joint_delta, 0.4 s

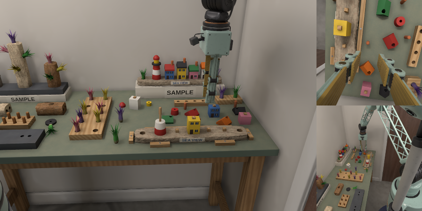R joints 9 45 94 0 42 -142, 842 -134 135, -2 0 -100, 74 68 -2, 46. Torso joints 144. Base. Camera 55 -568 544, 67 58 -46, 66 -76 -1

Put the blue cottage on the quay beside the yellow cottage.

R487572400502517510500 B500500500
